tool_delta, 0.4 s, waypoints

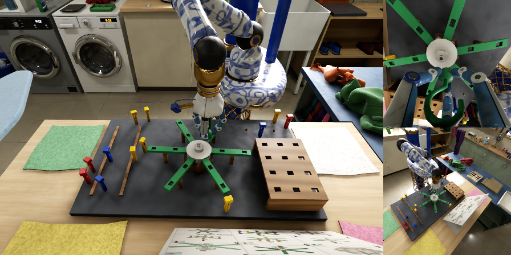R 40 470 476, 0 100 1, 24 -1 97, 23, tips 0 -20 147, 14 9 146, -18 11 147. Base. Camera 614, -1 69 73, 100 1 0

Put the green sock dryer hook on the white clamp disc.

R519473503500500468485t500512495i488491493m514490493 B500500500
